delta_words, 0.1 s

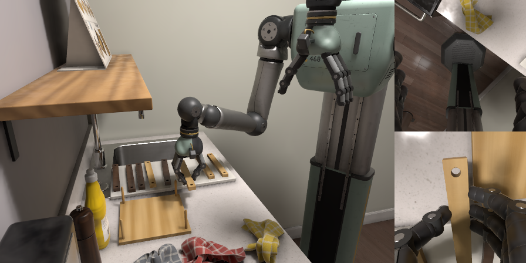R -35 462 853, -4 100 -1, -97 -4 -23, 18, tips 0 -19 144, 23 17 147, 0 17 147, -23 17 147. L 266 138 656, 0 100 0, -70 0 71, 126, tips 0 76 145, 23 -74 147, 0 -74 147, -23 -74 147. Base. Camera 1465, 0 33 94, 100 1 0

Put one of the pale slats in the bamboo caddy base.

R right 3 up 1 near 34 tipaway 0 close 15t500527486i500484494m500484494r500484494 L tipaway 0 B500500500
